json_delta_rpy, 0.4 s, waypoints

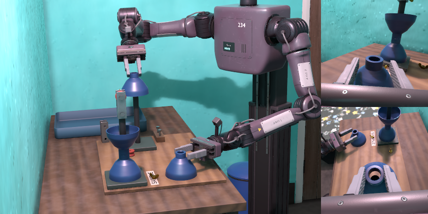R 570 -142 308, 39 61 -69, 84 -55 0, 33. L 639 187 83, 99 -10 2, -10 -99 0, 58. Base. Camera 1782 1336 683, -65 -72 -26, -73 68 -3

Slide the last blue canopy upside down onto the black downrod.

{"right": {"position": {"x": -1.6, "y": 1.5, "z": -30.9}, "rotation": {"roll": 0.2, "pitch": 0.0, "yaw": 0.5}, "grip": 0.21}, "left": {"position": {"x": 16.9, "y": -1.3, "z": 0.9}, "rotation": {"roll": 0.1, "pitch": 0.1, "yaw": 0.0}}, "base": {"forward": 0.0, "left": -0.1, "turn_left": 0.0}}
